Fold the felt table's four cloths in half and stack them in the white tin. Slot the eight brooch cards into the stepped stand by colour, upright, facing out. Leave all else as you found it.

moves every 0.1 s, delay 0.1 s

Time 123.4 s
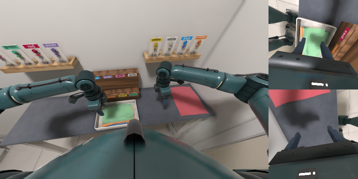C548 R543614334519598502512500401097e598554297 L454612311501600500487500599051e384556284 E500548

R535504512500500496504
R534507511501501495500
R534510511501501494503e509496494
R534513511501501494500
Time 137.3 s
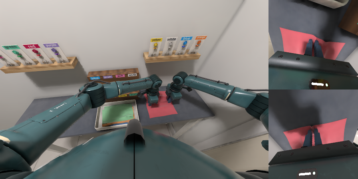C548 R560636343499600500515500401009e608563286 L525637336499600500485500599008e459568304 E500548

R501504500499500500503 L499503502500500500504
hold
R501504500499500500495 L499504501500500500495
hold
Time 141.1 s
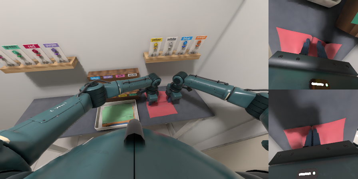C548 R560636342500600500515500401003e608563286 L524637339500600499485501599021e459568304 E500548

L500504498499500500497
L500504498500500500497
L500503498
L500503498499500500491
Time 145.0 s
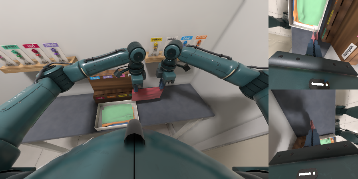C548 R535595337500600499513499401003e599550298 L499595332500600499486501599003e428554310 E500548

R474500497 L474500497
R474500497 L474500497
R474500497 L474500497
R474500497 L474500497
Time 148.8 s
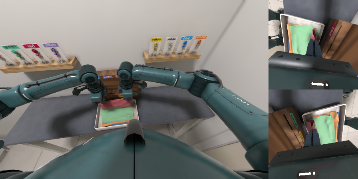C548 R488613328499600505514505401003e562559309 L452612323499600506487494599003e387559286 E500548

R502508489503500500500 L502509489503500500500
R501509489503500501500 L502509489503500500500
R501509490503500501500 L501509489503500501500
R501509490502500500500 L501509490503500501500
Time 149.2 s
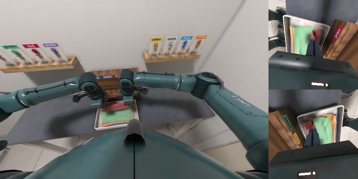C548 R489616323498599510514510402003e565561308 L453616318499600510487490599003e385561283 E500548

R502509489502500500500 L501509490503500500500
R502509490503500500500 L501509490503500500500
R502509490503500500500 L502509490503500500500
R501510490503500500500 L502509489502500500500
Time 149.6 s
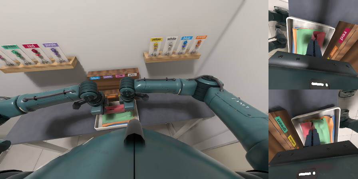C548 R490620319498599514514514402003e566563307 L454620314498599514487486598003e384563281 E500548

R501510490503500501500 L501509490502500501500
R501509489503500501500 L501509490503500501500
R502509489502500500500 L502509489
R502509490502500500500 L502509489502500500500
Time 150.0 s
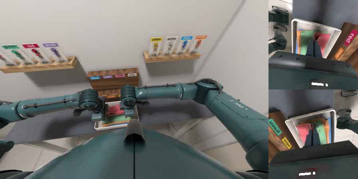C548 R490625314497598518514518403003e567566306 L454624309497598518487482597003e384566279 E500548

R501508491 L501508491502500500500
R501507492501500500500 L501507492
R501505494501500500500 L501506494501500500500
R501504495 L501504496
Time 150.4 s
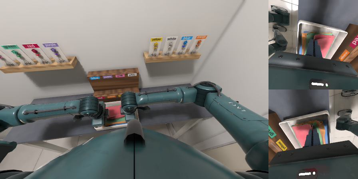C548 R491628310497598520514520403003e568568305 L455628305497598520487480597003e383568278 E500548

L500501498
hold
hold
hold
R500500500501500500510 L500501500500500500510
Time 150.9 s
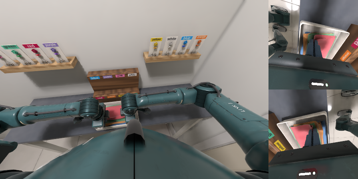C548 R491629309497598520514520403003e568569304 L455628304497598520487480597003e383569277 E500548

R500500500501500500523 L500501500501500500523
hold
L500500499
hold
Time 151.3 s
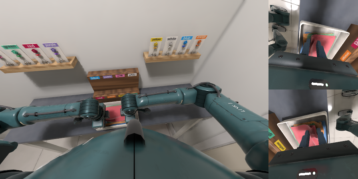C548 R491629309497598521514521403026e568569304 L455629304497598521487479597026e383569277 E500548

hold
hold
R500499497 L500499498499500500500
R501498494499500499500 L500498495498499500500
R501496492497500499500 L501496493497499500500
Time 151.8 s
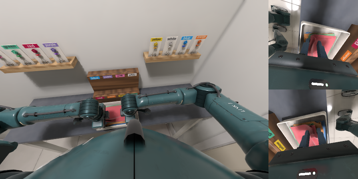C548 R491628308497598521514521403026e568569304 L455628303497598520487480597026e383569277 E500548

R501493491496501500500 L502493492496500500500
R501489493497501500500 L501488493497501499500
R501485496497500499504 L500485495497500499504
R500484498 L500484498497500500500e499491505
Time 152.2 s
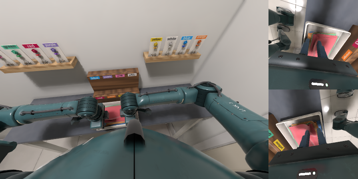C548 R492624305498599516513516402026e568569305 L455624300498599515486484598026e383568277 E500548

R500484500498500500507 L500484500498500500507e499490505
R501483501 L499484501499500500500
R502484502499500500507 L498484502499500500507
R501484503499500499500 L498484502498500500500
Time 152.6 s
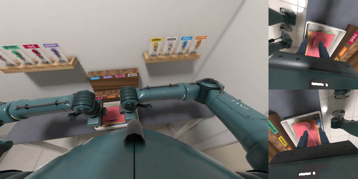C548 R492617305498599513513514402041e568566306 L455617300498599513486487598041e383564279 E500548

R501484503498500499504 L498484502498500500504
R501485502 L498486502
R501488501499500500503 L498488501500500500503
R500491501 L499491501499500500500
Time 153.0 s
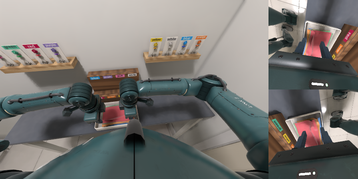C548 R493611306499599511513511402050e568562307 L454611301498599511486489598050e382561280 E500548

R500494501 L499494501
R500497501 L500497501
hold
hold
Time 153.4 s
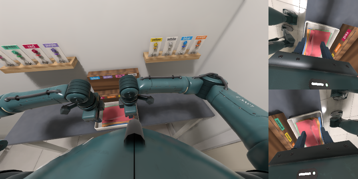C548 R493608306499599511513511402050e568561308 L454608301498599510486490599050e382560280 E500548

R500500500
hold
B498505501
B495513503
B493520505
B491526506
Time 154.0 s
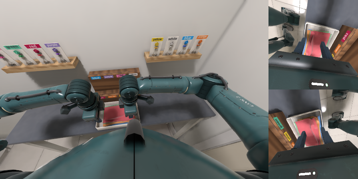C548 R492608306499599511513511402050e568561307 L454608301498599510486490599050e381560280 E500548

B490529507
B490528507
B491523505
B494516503
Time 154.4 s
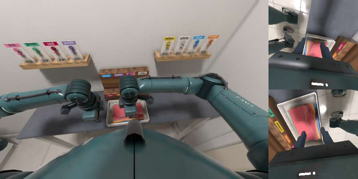C548 R493608306499599511513511402050e568561308 L454608301499599510486490599050e382560280 E500548

B497507502
hold
hold
hold
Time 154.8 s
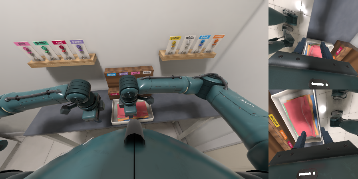C548 R493608306499599511513511402050e568561308 L454608301499599510486490599050e382560280 E500548

hold
R503497502501502501500 L499497502501498499500
R507493505501504502500 L498493504502496498500
R511488508502507504500 L497489506503493497500
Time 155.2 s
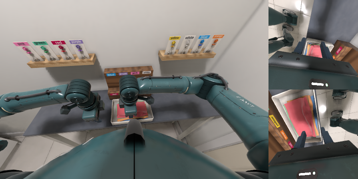C548 R493608307499599512512512401050e569561307 L454608302499599511485489598050e382559280 E500548

R513485511503509505504 L496485509504491496503
R517482513504512506500 L494481511505489495500
R519480514504513506505 L493480512505488495500
R520479515504513506500 L493479512505488495500
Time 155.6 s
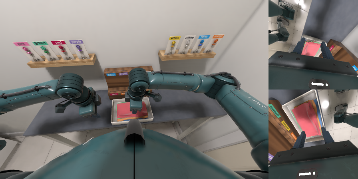C548 R499601311493598516497516401054e577559306 L452601305503599517471485595053e378556277 E500548

R520479516504513507500 L494479513505487494504
R520478516504513507500 L493479513506487494500
R520478516504514507504 L493478513506487494500
R520479515504514507500 L493478513506487494500
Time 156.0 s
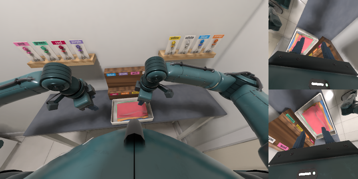C548 R508592318487596524476521405055e589556302 L449592311507596526452481586057e375552274 E500548

R520479515504513506500 L493479513505487495504
R520478516504513506500 L493479514505488495500
R520479517504513507504 L493479514506488494500
R519479517504513507500 L493479514506487494500
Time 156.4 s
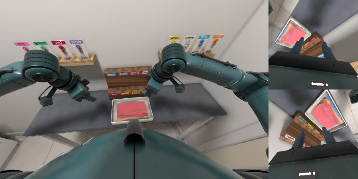C548 R517582325483593533455523414059e598553298 L446582317509593535435479573061e373549271 E500548

R519478516504513507500 L494479514506487495500
R518479516504513507500 L494480514505487495500
R517481516504514507500 L494480514505487494500
R515482516504514506500 L495481513506488494500
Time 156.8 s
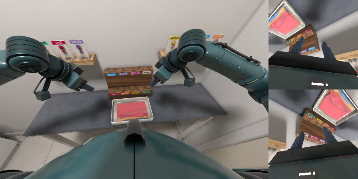C548 R525573332481589542436521426063e605550293 L443573323509589545420479556061e372547271 E500548

R515482515505513506500 L494481514506488494500
R516481516505513507500 L494481514506487494500
R515481516504513507500 L495481514506487495500
R515481516504514507500 L495481514506487495500
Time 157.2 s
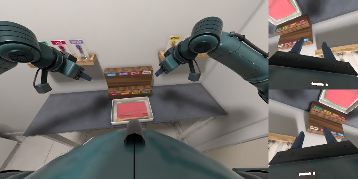C548 R532565339482583552420518443063e608548290 L441565329507584554409483538061e373545271 E500548

R515482516504514507500 L495482514505487494500e504494507
R515481516504513507500 L494481515505487494500
R515481516504513507500 L494481515506488495500
R516481516505514507500 L494481514506488495500
